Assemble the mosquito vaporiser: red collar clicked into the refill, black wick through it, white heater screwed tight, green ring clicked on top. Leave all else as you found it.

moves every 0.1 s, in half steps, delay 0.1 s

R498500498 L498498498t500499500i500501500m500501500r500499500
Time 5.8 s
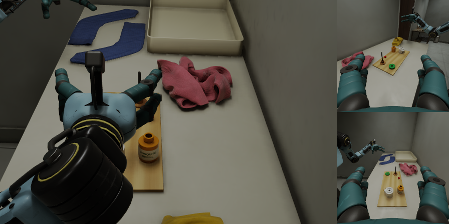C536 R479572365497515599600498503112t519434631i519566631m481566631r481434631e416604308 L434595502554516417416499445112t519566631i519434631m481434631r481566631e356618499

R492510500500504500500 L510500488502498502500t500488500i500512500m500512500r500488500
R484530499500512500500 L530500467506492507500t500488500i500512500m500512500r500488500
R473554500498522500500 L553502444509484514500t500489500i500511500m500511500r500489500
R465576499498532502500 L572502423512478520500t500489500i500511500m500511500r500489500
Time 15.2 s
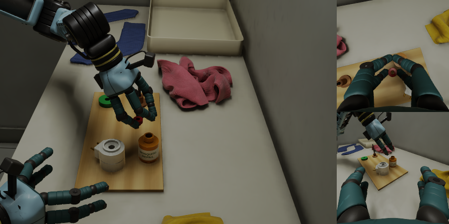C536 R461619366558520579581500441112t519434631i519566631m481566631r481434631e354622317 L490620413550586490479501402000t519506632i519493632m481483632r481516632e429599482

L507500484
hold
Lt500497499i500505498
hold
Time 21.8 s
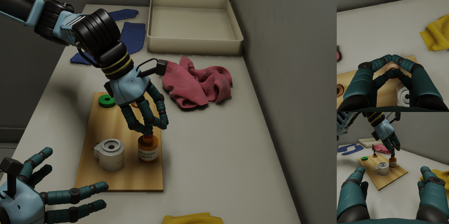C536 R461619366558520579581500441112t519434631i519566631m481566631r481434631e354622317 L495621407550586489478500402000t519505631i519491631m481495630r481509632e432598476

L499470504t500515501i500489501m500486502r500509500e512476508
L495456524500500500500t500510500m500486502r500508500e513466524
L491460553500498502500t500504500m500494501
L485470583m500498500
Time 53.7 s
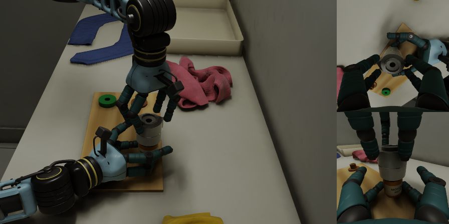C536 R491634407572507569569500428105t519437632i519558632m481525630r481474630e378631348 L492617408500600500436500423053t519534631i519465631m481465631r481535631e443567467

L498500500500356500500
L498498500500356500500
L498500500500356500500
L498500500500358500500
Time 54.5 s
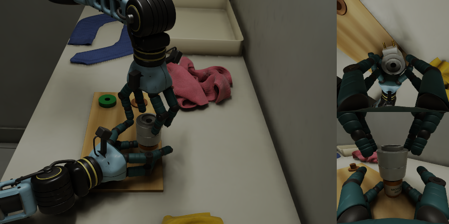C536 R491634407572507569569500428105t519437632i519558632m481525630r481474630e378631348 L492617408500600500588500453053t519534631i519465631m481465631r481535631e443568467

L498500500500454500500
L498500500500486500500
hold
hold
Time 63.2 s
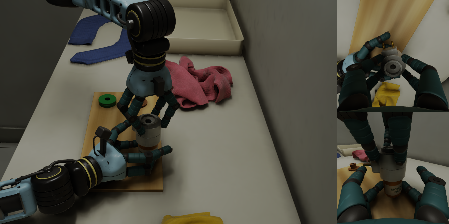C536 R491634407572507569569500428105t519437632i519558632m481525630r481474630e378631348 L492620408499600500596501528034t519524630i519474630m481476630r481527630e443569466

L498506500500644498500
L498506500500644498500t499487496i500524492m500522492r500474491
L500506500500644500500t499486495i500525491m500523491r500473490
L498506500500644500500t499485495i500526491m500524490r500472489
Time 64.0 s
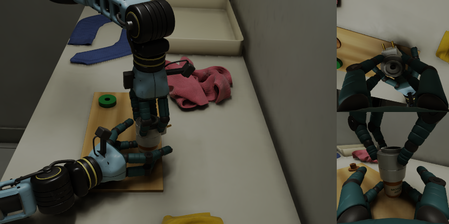C536 R491634407572507569569500428105t519437632i519558632m481525630r481474630e378631348 L492620408500600501509501400033t519523630i519475630m481477630r481526630e443567467

L496506501500644502500t499481493i500532487m500530487r500467486
L496506501500638502500i500533486m500531486r500466485
L496506501498610502500t499480492i500534485m500532485r500465484
L496504501498578502500t499479492i500535484m500533484r500464483
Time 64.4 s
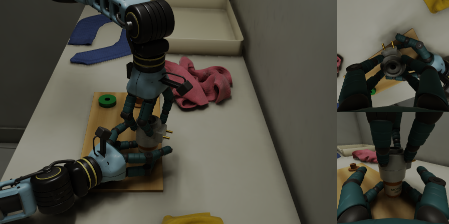C536 R491634407572507569569500428105t519437632i519558632m481525630r481474630e378631348 L492620408501600501430501428032t519523629i519475630m481477630r481525630e443566467

L496504501498554502500i500536484m500534483r500463482
L498504500500546502500
L498504500500544502500
L496504501500542502500
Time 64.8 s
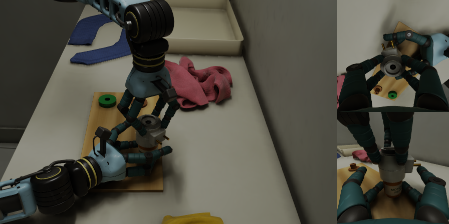C536 R491634407572507569569500428105t519437632i519558632m481525630r481474630e378631348 L492620408501600500411501453032t519523629i519475630m481477630r481525630e443566467

L496506501500534502500
L496504501501524504500
L498504500501518504500
L498504500500516502500
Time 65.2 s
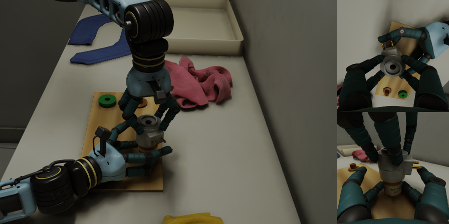C536 R491634407572507569569500428105t519437632i519558632m481525630r481474630e378631348 L492620408501600500403501474032t519523629i519475630m481477630r481525630e443566467

L496506501500516502500
L497506503500516502500
L496506501500516502500
L498504500500516502500
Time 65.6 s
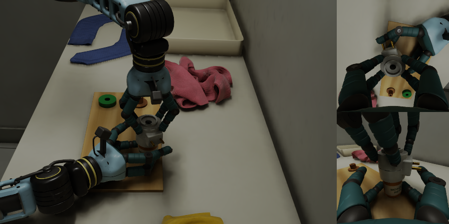C536 R491634407572507569569500428105t519437632i519558632m481525630r481474630e378631348 L492620408501600499402501481032t519523629i519475630m481477630r481525630e443566468

R498500500500500500500 L498500500500496500500
hold
L498500500
hold
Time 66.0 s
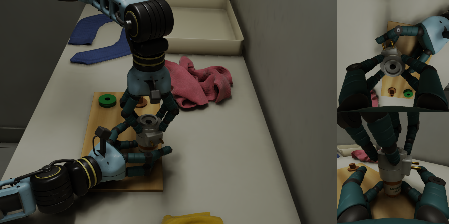C536 R491634407573507568569500427105t519437632i519558632m481524629r481474630e377631348 L492620408502600499402502481032t519523629i519475630m481477630r481525630e443566468

hold
R500498500i500505499m500476491r500525491 Lt500487496i501522493m501522492r501476492
Ri500501500m500496499r500504499e507500486 L498498500t500498499i500504499m500504499r500496499
Rt500499500i500501500m500502500r500498500 Lt500502500i500498500m500498500r500502500
R496496499i500502501m500504500r500497500e507500476 L498494500t500504500i500497500m500497500r500503500
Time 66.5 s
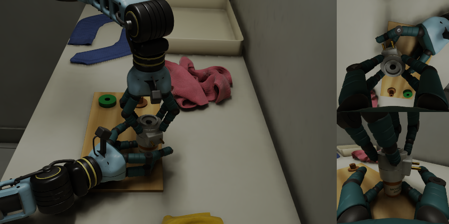C536 R491634407572507569569500427107t519437632i519560632m481525630r481472630e378631346 L492620408501600499402501482034t519524629i519474630m481475631r481526630e443566468

R481494486i500503500m500511501r500489500 L498476500t500504500i500497500m500497500r500503500
R465490469t500499500i500504500m500532501r500468500 L496456501
R452480455498500502500t500498499i500503499m500537501r500464500 L491446508r500502500
R446464450497500503500m500528500r500474500 L485452517t499501500m500497500
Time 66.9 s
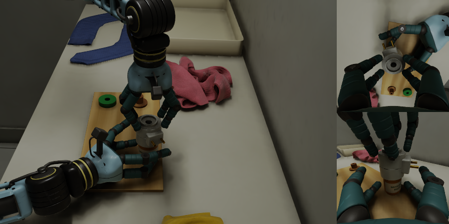C536 R487633403572508569569500427112t519435632i519564632m481545632r481453632e373631341 L492615408501600499402501482041t519528630i519471630m481472631r481529630e443563468

R446444450491500508500i500502499e450496484 L474478540t499502501i500499501
R447430452490500510500e456496495 L463504565t500502501m500497500
R449436454488500513500e464496495 L451524588500500502500t500502501i500499501r500501500
R454450459490500510500e471494490 L444532600i500499501
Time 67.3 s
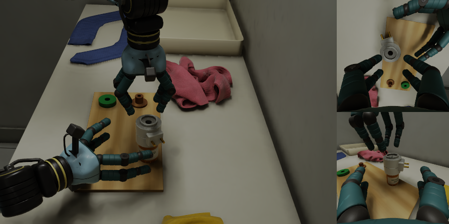C536 R479625396572513568569500427112t519434631i519566631m481566631r481434631e366630339 L488611414502600499402501482044t519530630i519470630m481470631r481530630e442562476

R464472467491500508500e479494488 L439534605
R475488477 L438536603
R485498487 L438542603503498503500r500501501
L440548601
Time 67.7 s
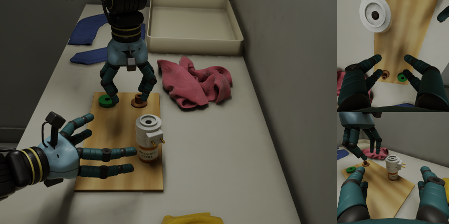C536 R472619389571521567569500427112t519434631i519566631m481566631r481434631e361629337 L477618434502600499402501482046t519531631i519469631m481469631r481531630e432566500

L443554598
L446560591
L453560578
L462554561
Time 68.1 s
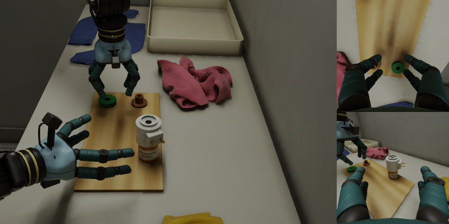C536 R472619389571521567569500428112t519434631i519566631m481566631r481434631e361629337 L469627449501600500402501481046t519531631i519469631m481469631r481532631e423569511

L474540540
L483528526
L490514512500500502500
hold
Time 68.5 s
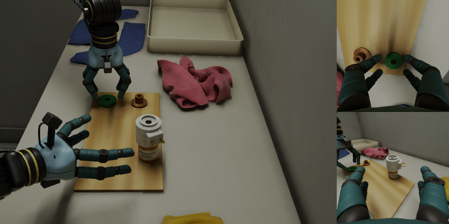C536 R472619389571521567569500427112t519434631i519566631m481566631r481434631e361629337 L464635459500600500402500481046t519531631i519469631m481469631r481532631e415571517

hold
hold
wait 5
R499500496
hold
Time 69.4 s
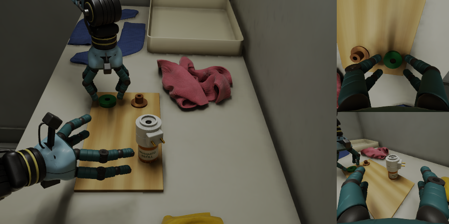C536 R472619389571521567569500427112t519434631i519566631m481566631r481434631e361629337 L463635459499600500402499481046t519531631i519469631m481469631r481532631e415571517

hold
hold
hold
L500514498
L499528496
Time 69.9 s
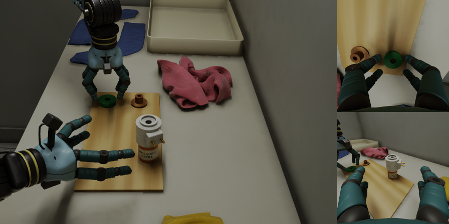C536 R472619388571521567569500427112t519434631i519566631m481566631r481434631e361629336 L463635459499600500402499481046t519531631i519469631m481469631r481532631e415571517

L497532497
L498524498500498498500
L498514500
hold
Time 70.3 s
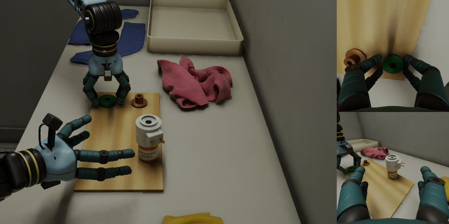C536 R472619388571521567569500427112t519434631i519566631m481566631r481434631e361629336 L463641459500600500402500480046t519531631i519469631m481469631r481532631e415573517

L498502498
hold
hold
L498500498t500495501i500505500m500504501r500495500
L498498498
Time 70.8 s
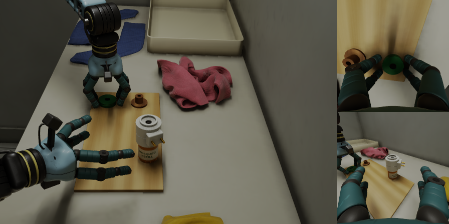C536 R472619388571521567569500427112t519434631i519566631m481566631r481434631e361629336 L463641459500600500402500480046t519531631i519469631m481469631r481532631e415573517

L498496498t500495500m500505500r500495500
Lt500494500i500506500m500505500r500495500
Lt500494500i500506500m500506500r500494500
Lt500494500i500506500m500505500r500494500
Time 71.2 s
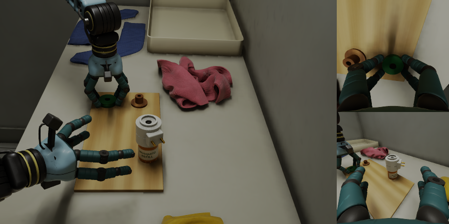C536 R472619388571521567569500427112t519434631i519566631m481566631r481434631e361629336 L463641459500600500402500480033t519524631i519475631m481475631r481526631e415573517

Lt500499500i500503500m500502500r500494500
Lt500493498i500511497m500511497r500490497
Lt500480492i500530487m500530487r500472488
L498496498t500470484i500543473m500543473r500458474
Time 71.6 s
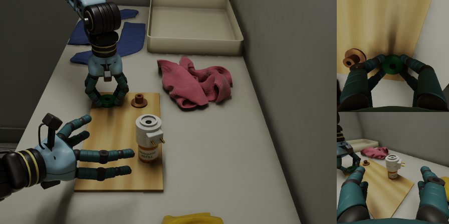C536 R472619388571521567569500427112t519434631i519566631m481566631r481434631e361629336 L463640459500600500402500480025t519520631i519479631m481479631r481521631e415573517

L500478498t500469482i500544470m500544470r500456470
L503456493t499471484i500542471
L513442475t498473486
L526440451t498474486r500458472
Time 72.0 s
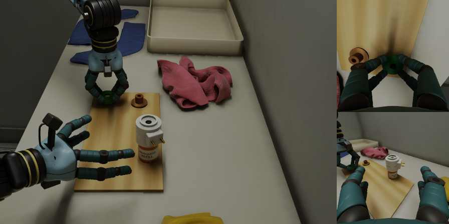C536 R472619388571521567569500427112t519434631i519566631m481566631r481434631e361629336 L464634457500600500402500480019t520516629i519481630m481481630r481519630e416571517

L541442432
L548440418
L551440413
L552440409
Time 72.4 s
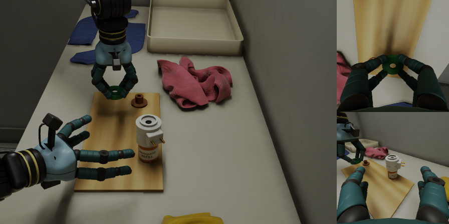C536 R472619388571521567569500427112t519434631i519566631m481566631r481434631e361629336 L472624444500600500402500480019t520516629i519481630m481481630r481519630e427569506

L552442409e561474413
L552446409e556470408
L554452409
L552462409
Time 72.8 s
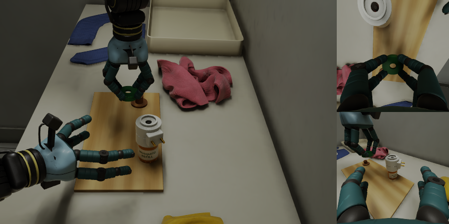C536 R472619388571521567569500427112t519434631i519566631m481566631r481434631e361629336 L481615430499600500402499480019t520516629i519481630m481481630r481519630e435565494

R498498500 L548474418
L539486432
L529496453
L518500470
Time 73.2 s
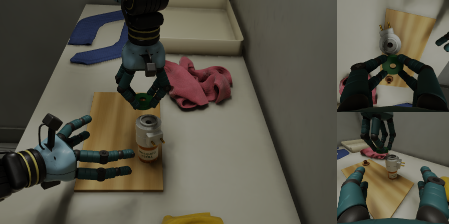C536 R472619388571521567569500427112t519434631i519566631m481566631r481434631e361630337 L489611416499600500402499480019t520516629i519481630m481481630r481519630e442562477

L509502486
hold
hold
Lt498474487i501542471m501542471r501458471
hold
